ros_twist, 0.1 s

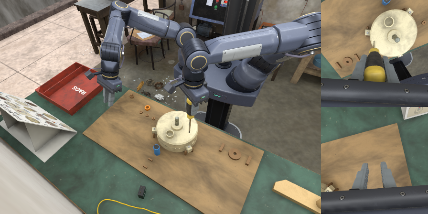R 570 -289 1046, 34 -6 -94, -17 -99 0, 24. L 485 65 1126, 0 0 -100, -50 -86 0, 29. Base. Camera 917 270 1673, -52 -41 -75, -56 83 -7

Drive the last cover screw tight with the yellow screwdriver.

right_twist: {linear: {x: 0.000, y: 0.000, z: 0.000}, angular: {x: 0.00, y: 0.00, z: 0.00}}
right_gripper: {position: 0.024}
left_twist: {linear: {x: 0.072, y: 0.034, z: -0.038}, angular: {x: -0.02, y: 0.01, z: 2.14}}
left_gripper: {position: 0.000}
cmd_vel: {linear: {x: 0.000, y: 0.000}, angular: {z: 0.00}}
